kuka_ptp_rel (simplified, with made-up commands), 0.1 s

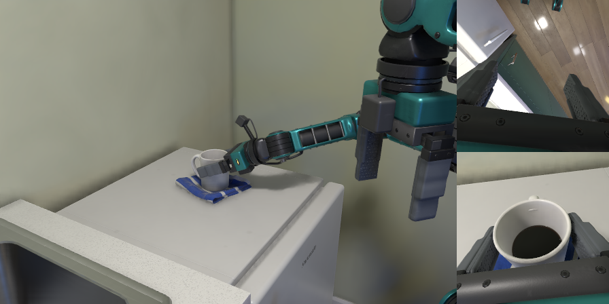R joints 119 108 -128 107 -164 43 73, 425 -650 69, 71 -58 -40, -63 -78 0, 94. L joints 132 9 -91 85 -49 98 -101, 346 -30 289, 0 0 -100, 0 100 0, 94. Torso joints 123. Camera 650 329 511, -25 -89 -38, -96 28 -1

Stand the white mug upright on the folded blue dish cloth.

R: PTP_REL {A1 -0.54, A2 1.25, A3 1.25, A4 1.67, A5 0.39, A6 0.78, A7 -1.00}
